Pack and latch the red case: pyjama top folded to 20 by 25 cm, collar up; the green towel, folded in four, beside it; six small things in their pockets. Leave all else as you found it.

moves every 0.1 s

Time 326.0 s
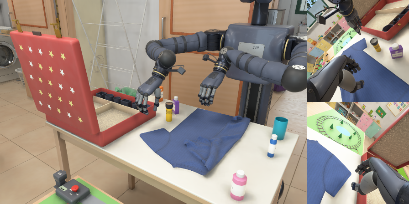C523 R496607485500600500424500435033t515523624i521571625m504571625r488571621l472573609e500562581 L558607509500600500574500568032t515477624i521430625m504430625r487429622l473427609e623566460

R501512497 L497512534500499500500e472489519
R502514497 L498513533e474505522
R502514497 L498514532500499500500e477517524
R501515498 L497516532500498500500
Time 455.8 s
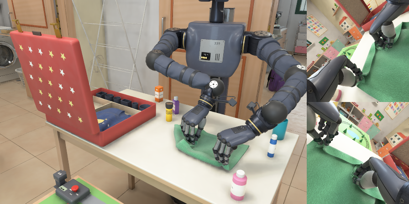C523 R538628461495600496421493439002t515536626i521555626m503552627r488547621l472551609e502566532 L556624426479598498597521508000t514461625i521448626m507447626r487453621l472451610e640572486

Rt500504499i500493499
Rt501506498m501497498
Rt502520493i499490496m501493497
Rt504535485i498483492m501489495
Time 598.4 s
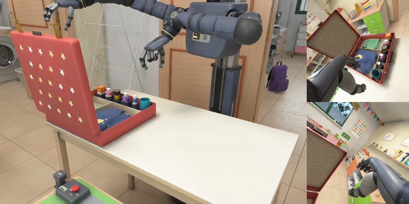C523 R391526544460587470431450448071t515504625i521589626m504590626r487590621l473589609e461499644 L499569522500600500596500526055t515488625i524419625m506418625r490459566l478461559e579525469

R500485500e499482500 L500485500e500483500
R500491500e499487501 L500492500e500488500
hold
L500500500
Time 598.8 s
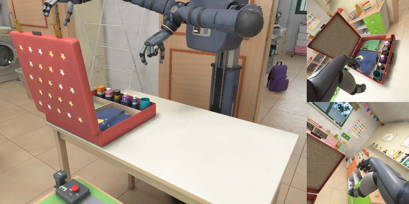C523 R391521544460587470431450448071t515504625i521589626m504590626r487590621l473589609e460493645 L499564522500600500596500526055t515488625i524419625m506418625r490459566l478461559e579520469

hold
hold
hold
B500500505
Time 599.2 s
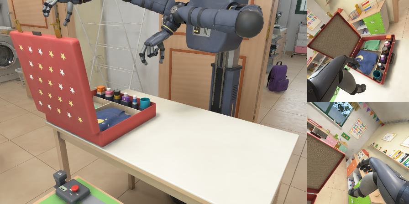C523 R391521544460587470431450448071t515504625i521589626m504590626r487590621l473589609e460494645 L499564522500600500596500526055t515488625i524419625m506418625r490459566l478461559e579520469

B500500518
R501500499 B500500536
R502500497 L502500498 B500500551
R503499496 B500500561
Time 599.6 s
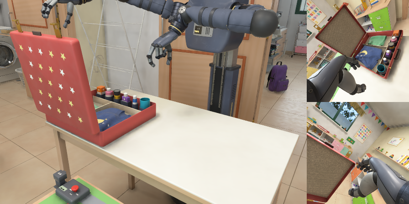C523 R399521521464587465437450440071t515504625i521589626m504590626r487590621l473589609e457494633 L509564512500600500593500538055t515488625i524419625m506418625r490459566l478461559e592520469

L502499498 B500500564
R501499499 B500500559
R499499501 B500500548
B500500533
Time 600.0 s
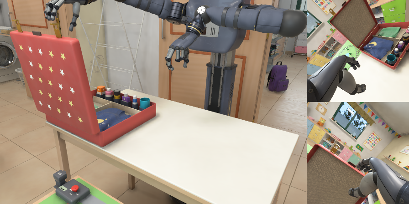C523 R415521491470587460448450431071t515504625i521589626m504590626r487590621l473589609e454493609 L525564500500600500585500552055t515488625i524419625m506418625r490459566l478461559e615520472

R498500503 B500500515
R498500504 L498500502
R498500503
hold
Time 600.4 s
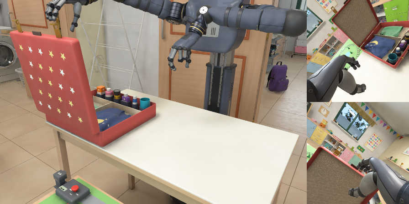C523 R416521490470587460449450430071t515504625i521589626m504590626r487590621l473589609e454494606 L526564500500600500585500553055t515488625i524419625m506418625r490459566l478461559e619520473

hold
hold
hold
hold
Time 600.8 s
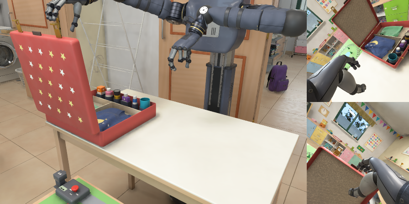C523 R416521489470587460449450430071t515504625i521589626m504590626r487590621l473589609e454494606 L526564500500600500585500553055t515488625i524419625m506418625r490459566l478461559e618520473

hold
R496500496
R492500491
R489501486
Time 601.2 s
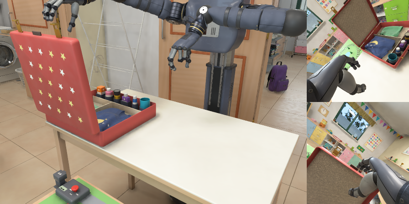C523 R414521487470587460449450430071t515504625i521589626m504590626r487590621l473589609e454494604 L526564500500600500585500553055t515488625i524419625m506418625r490459566l478461559e618520473

R486502483
R485502482500501500500
R485503483
R486503483
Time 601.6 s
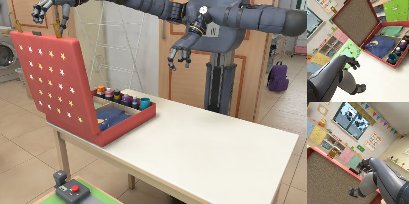C523 R407522480470587460448451430071t515504625i521589626m504590626r487590621l473589609e456496594 L526564500500600500585500553055t515488625i524419625m506418625r490459566l478461559e618520473

R486505483
R487509484
R489513486
R493517491e505509486
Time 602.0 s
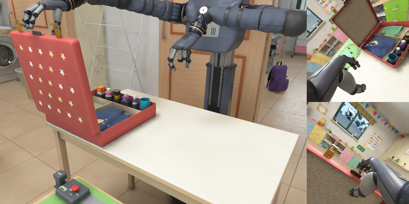C523 R403527473471587460448450430071t515504625i521589626m504590626r487590621l473589609e460502584 L526564500500600500585500553055t515488625i524419625m506418625r490459566l478461559e618520473

R497521496
R499522500
R500522501
R500517501
